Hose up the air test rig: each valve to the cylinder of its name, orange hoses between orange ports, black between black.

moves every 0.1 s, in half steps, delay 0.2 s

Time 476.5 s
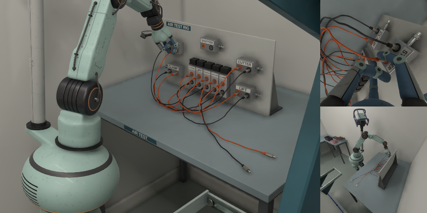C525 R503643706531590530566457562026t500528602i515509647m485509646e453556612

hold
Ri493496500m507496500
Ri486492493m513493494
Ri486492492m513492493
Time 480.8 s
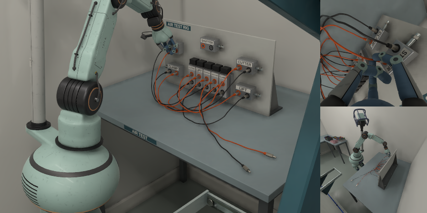C525 R504643708531590531564456563016t500528599i509503643m491503643e454557612

Ri503502500m497503501
Rt500501502i499499499m503497499
Rt500501502m505495498
hold
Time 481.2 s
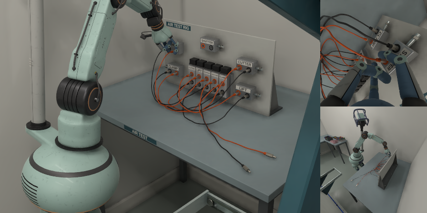C525 R504643707531590531564456563032t500528600i517511647m480513649e454556612

Rt500500501i499499500
hold
hold
hold
R497486497
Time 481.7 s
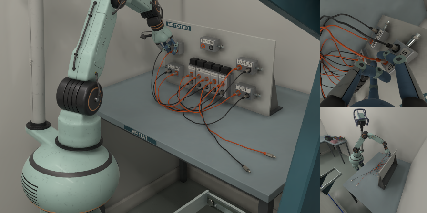C525 R504643707531590531564456563027t500528602i515509647m485509647e454556612

R494470494
R490458485
R487454473
R488454452
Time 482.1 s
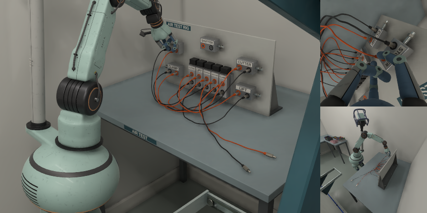C525 R502637706531590531564456563026t500528602i515509647m485509647e452554609

R490458430497502500500
R497470414497508500500
R506482404497512503500
R513494402496520504500
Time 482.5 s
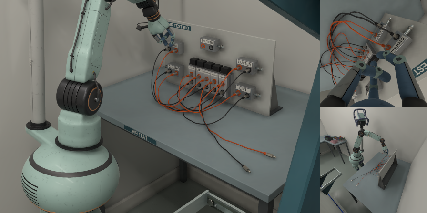C525 R501629691532590530566456561026t500528603i515509647m485509647e448547596

R519498402496526504500
R522502405496530504500
R525504402494532506500
R526506406496534507500
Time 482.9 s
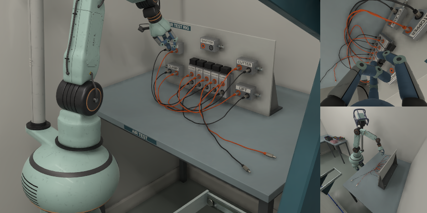C525 R504628669534591522577459549026t500528602i515509647m485509647e444542584

R528508407496536507500
R528510413496534507500
R529510417496534507500
R531510419496536507500
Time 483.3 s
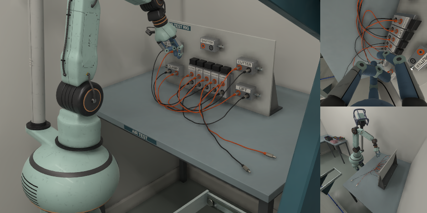C525 R510630649533594512589465528026t500528603i515509647m485509647e440540577

R531510419497536509500
R529510423499534507500
R531512424499534507500
R531512424499536507500
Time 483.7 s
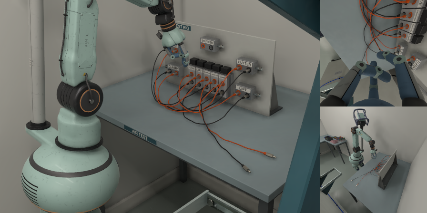C525 R517632631529596502596471504026t500528602i515509647m485509647e439540575

R531512424499536507500
R531514424499534507500
R532514426500534506500
R534516424502534507500
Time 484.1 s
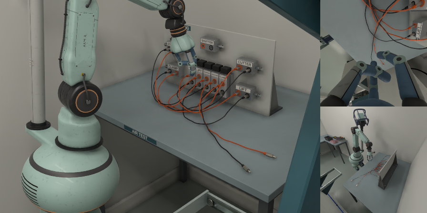C525 R524635614523597495595477478026t500528603i515509647m485509647e441540576

R534516424502536507500
R536518424502536507500
R538518423503534506500
R536520421503534506500
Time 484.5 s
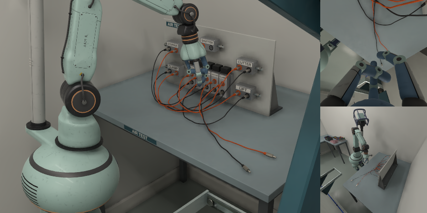C525 R531638597515598492586483453026t500528603i515509647m485509647e447541577

R535522420503534506500
R538524417504536504500
R541526417504534504500
R542530413503534503500
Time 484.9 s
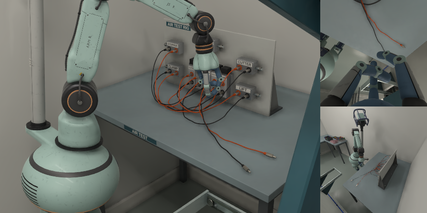C525 R539643579509599492572488431026t500528602i515509647m485509647e456544576

R540532414503532503500
R540536414504530504500
R542540416504528501500
R538546423504526501500
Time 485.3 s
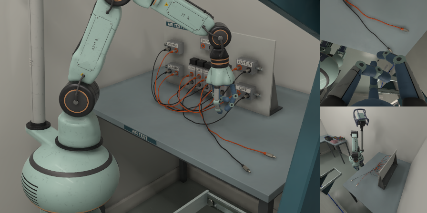C525 R548651560503600494553494415026t500528603i515509647m485509647e470549571

R534550427501522501500
R530550440500512500500
R523550453
R515550467
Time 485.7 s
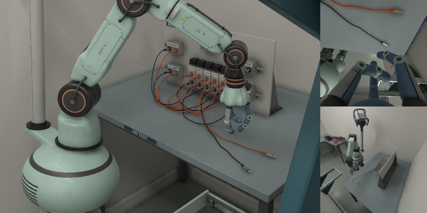C525 R556661545501600497539497408026t500528602i515509647m485509647e482556564

R509546479
R505538489
R504528496
R501514499
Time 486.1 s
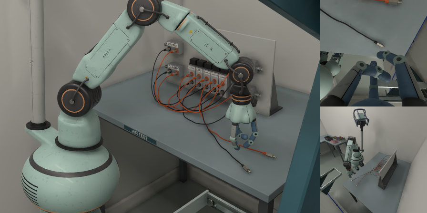C525 R559671539501600496539496408026t500528603i515509647m485509647e488561561

hold
R499502501
hold
R500500500
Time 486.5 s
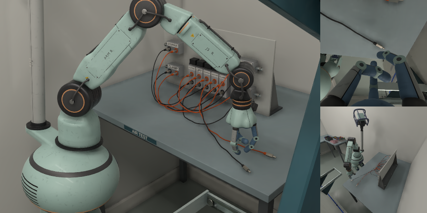C525 R559673539502600496539496408026t500528602i515509647m485509647e489562561

hold
R503506503
R507520510
R510536512
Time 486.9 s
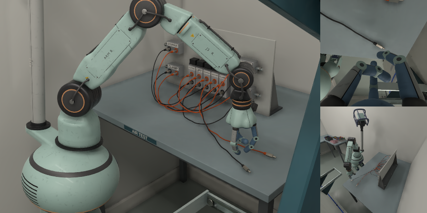C525 R559674539502600496539496408026t500528603i515509647m485509647e489562561

R510544510501498499500
R509544508
R506540506
R502536504
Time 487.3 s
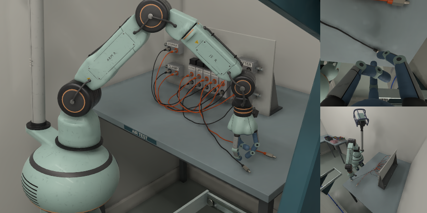C525 R561682541502600497539496408026t500528603i515509647m485509647e494567561

R501526501
R500520500
R500512500
R500506500
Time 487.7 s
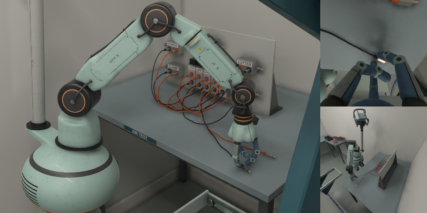C525 R562689542502600497539496408026t500528602i515509647m485509647e497570560

hold
hold
Ri494497501m499500500
Ri488493493m506496500
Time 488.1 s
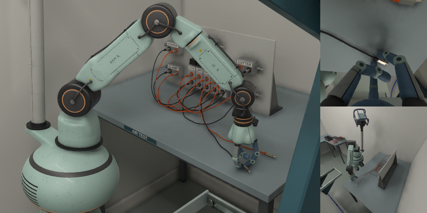C525 R562690542502600497539496408026t500528603i515509647m485509647e497570560

Rm512493494
Ri488493493
Ri488494492
Ri487496492
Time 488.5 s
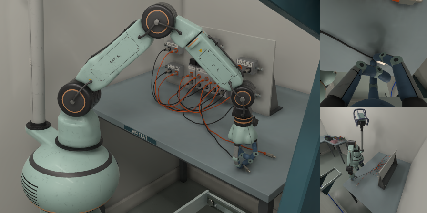C525 R562690542502600497539496408017t500528602i508502643m489505645e497570560

Ri488498492m507499496
Rt500500498i489500493
Rt500499497
Ri490500494m509499496
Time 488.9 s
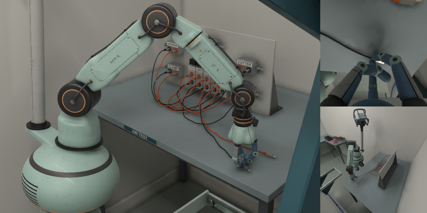C525 R562690542502600497539496408016t500528602i506500642m488504644e497570560

hold
hold
Ri506504500m494503499
Rt500500501i506503500
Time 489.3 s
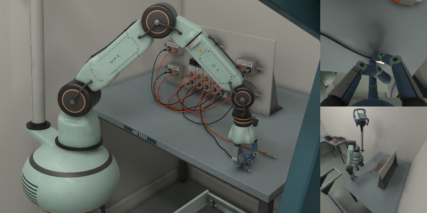C525 R562690542502600497539496408015t500527600i507500642m488504644e497570560

Rt500501501
Rt500501502i509506503m496503501
Ri506506504m500502502
Rt500499498i502504503m503501502
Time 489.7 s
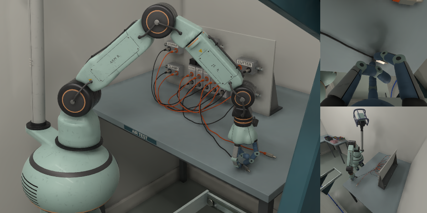C525 R562690542502600497539496408024t500528601i513503642m482507643e497570560

Ri499502503
Rm502500502
hold
Rm501501501
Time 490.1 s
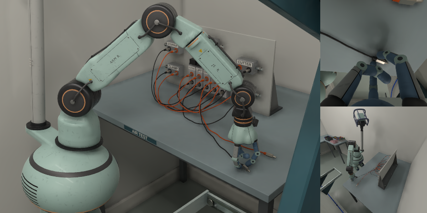C525 R562690542502600497539496408025t500527599i515508646m484508646e497570560

Rt500500501
Rt500501501m501501500
R500500500500498500500t500501502m501501500
R496498502500494500500t500501502
R494498503500490500500t500501502
hold
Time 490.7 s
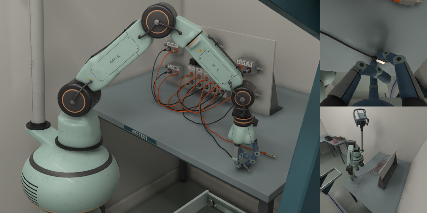C525 R561689542502600497541496409025t500528601i515508646m486509647e497570561

Rt500500501m500499500
hold
hold
Ri494497500m506496500
R500502500i488493494m512493494
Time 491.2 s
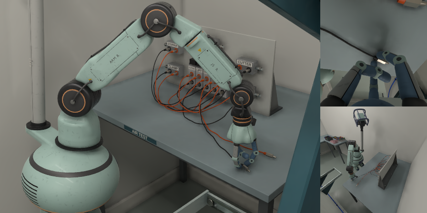C525 R561689542502600497544496410025t500528603i515508646m486509647e497569561

Ri488493493m512493493
Ri488494493m512493493
Ri487496492m512495492
Ri486498492m513497492
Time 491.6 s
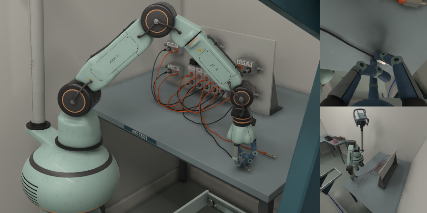C525 R561690542502600497544496410015t500528603i509502644m491503644e497570561

Rt500499497
Ri487499493m513499493
hold
Rt500500499
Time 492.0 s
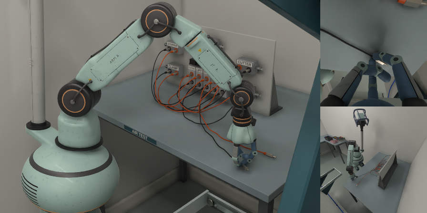C525 R561690542502600497544496410014t500528600i509501643m491501643e497570561

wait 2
R500500497509498505500
R501502496519498509500
R503504497521500509500
R503502497519500509500
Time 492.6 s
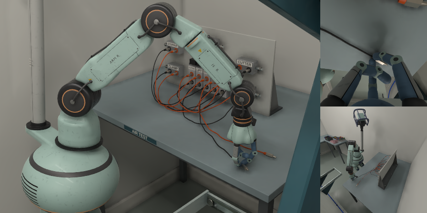C525 R561689542499600501545502411014t500528599i509501643m491501643e498571558

R501502499511500505500
R500498500
R500490500
R500480500
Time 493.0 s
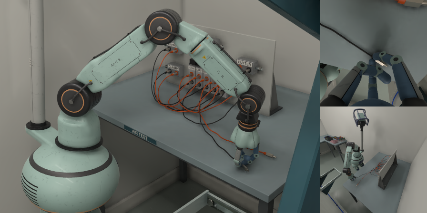C525 R561690542494599513544514411014t500528599i509501643m491501643e500574555

R499470499
R500464500
R500462500
R500462500
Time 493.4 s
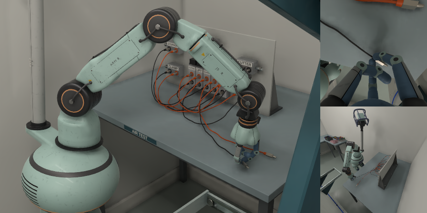C525 R561685542494599513544514411014t500528599i509501643m491501643e498571556

R500476500
hold
hold
hold
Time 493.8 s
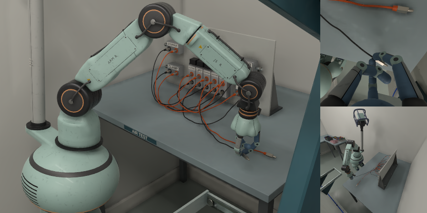C525 R561678542494599513544514411014t500528599i509501643m491501643e496569556

R488482516499492501500
R475462535499484501500
R470448546499478499500
R469442553497472497500
R469438562496468499500
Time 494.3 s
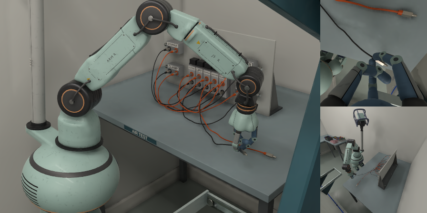C525 R558673547493599511551513415014t500528599i509501643m491501643e490563560

R470438563497464500500
R475440561499462499500
R476446560499464499500
R477448561497464497500
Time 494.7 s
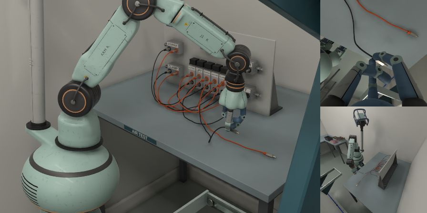C525 R551660560493600507571510431014t500528599i509501643m491501643e479554568

R479452560499462499500
R480454558499462499500
R482458560500464497500
R483462558500464497500
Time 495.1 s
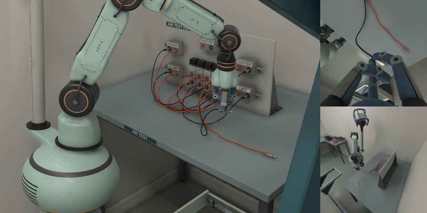C525 R546648573494600503588507454014t500528599i509501643m491501643e470549574

R483462558498462496500
R482462560500464497500
R482464560500464497500
R484466563500462497500
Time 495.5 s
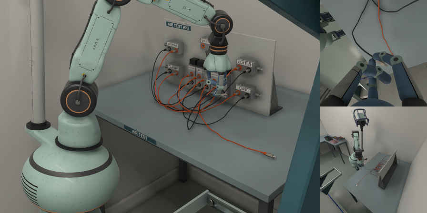C525 R542640586496600501598504480014t500528599i509501643m491501643e463547577

R484468563500464497500
R484470563501464496500
R485472565501464496500
R487472568503464497500
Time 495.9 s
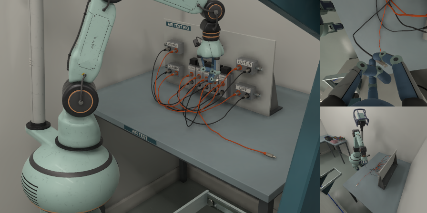C525 R538632599499600499600501508014t500528599i509501643m491501643e458545579

R489474570503464497500
R488478574503464497500
R486478578503464497500
R488480585503462497500
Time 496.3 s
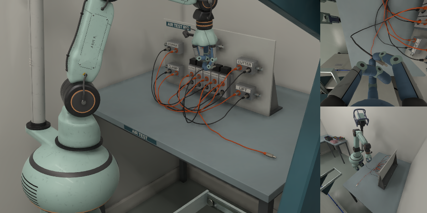C525 R535626614502600501594498535014t500528599i509501643m491501643e456545582

R491484588503464497500
R492488598503464497500
R494494602503468497500
R498500600503476497500
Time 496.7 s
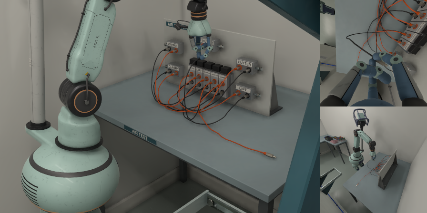C525 R533622634504600503580495560014t500528599i509501643m491501643e458547587

R505506593503486500500
R510514585
R514520569
R517524552
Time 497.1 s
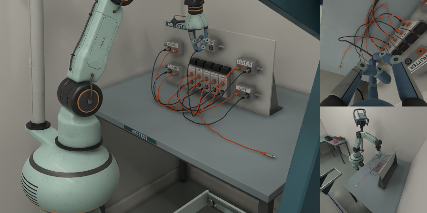C525 R533622655504600504569494572014t500528599i509501643m491501643e465554597

R519524538
R516520527501500499500
R513516518
R507508507
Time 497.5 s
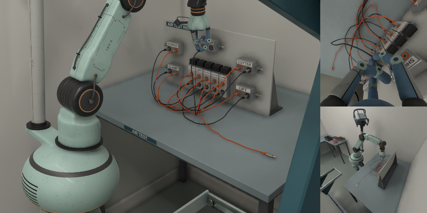C525 R536628666504600505570494572014t500528599i509501643m491501643e471560604

hold
hold
hold
R507496504497502503500
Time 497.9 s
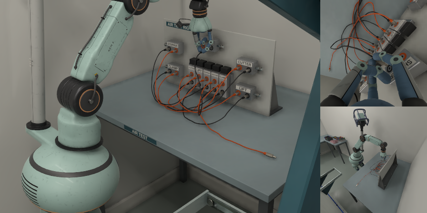C525 R538629668505600505570493572014t500528599i509501643m491501643e472561605

R513494510494502506500
R513498507494500506500t500500501
R510502504
R507504501t500500502
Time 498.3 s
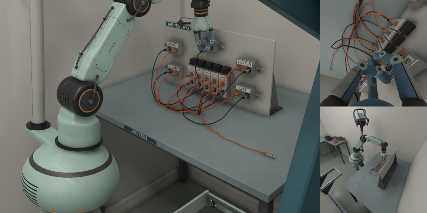C525 R539628669502600502570497571014t500528599i509501643m491501643e475565608

R507508501
R507506501
R507506501
R506504503
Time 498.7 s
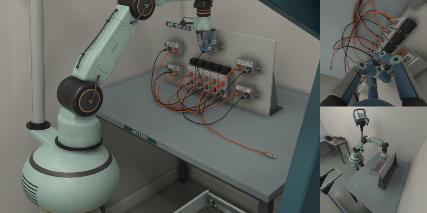C525 R541629669501600502570498571014t500528601i509501643m491501643e477567609

R506502506
R506498506503500497500
R504496504506500494500
R502494504508500491500
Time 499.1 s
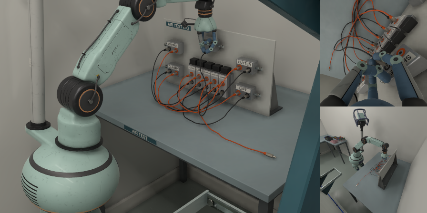C525 R542630670501600502570498571014t500528601i509501643m491500643e478568610

R502494504511500488500
R502492504514500486500
R503490503514500486500
R501490501514500486500
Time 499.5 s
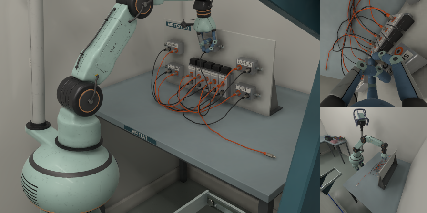C525 R542629670508599508570488571015t500528601i509499643m491498643e473562605

R502492504514500486500
R502494504
hold
R503500503501500499500
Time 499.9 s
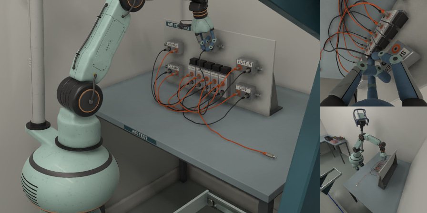C525 R542628670518597518568475569015t500528602i509498642m491497642e468557601

hold
hold
hold
R503498503501500499500
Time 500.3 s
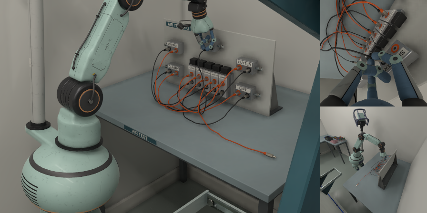C525 R542628670518597518568474569015t500528601i509498642m491497642e468556601

R504498504507500493500
R504500504512500487500
R504500504515500484500
R506498506514500486500
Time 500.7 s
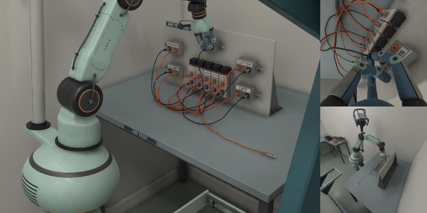C525 R543628671521595521567470568015t500528602i509497642m491497642e466554599

R507498507512500487500
R510498510511500491500t500500498
R512496511508500494500i489505497
R512498511506500494500t500500499i489505496
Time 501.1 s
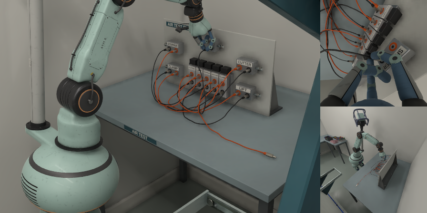C525 R543628671530591530564458565016t500528601i509496641m491495642e462551596

R510498510t500500501i489506497m510506497
Ri489508498m510507498
Rt500500502m509508498
hold
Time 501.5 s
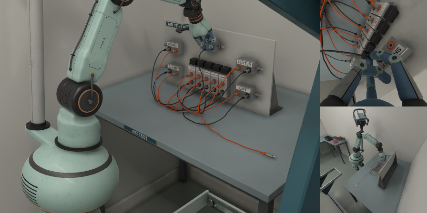C525 R544627672531589532563455564018t500528600i510493640m491493640e462551595

hold
R504500504500500500500
R500502500499500501500
R497502497499500501500
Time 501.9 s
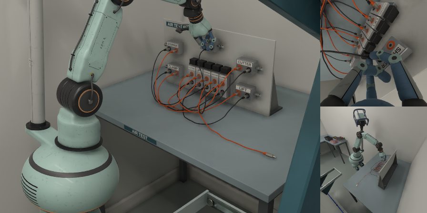C525 R544627672531590532563455564018t500528602i509493641m491493640e462551595

R494502494499500501500
R493502493497500503500
R493500493
R494500494499500501500
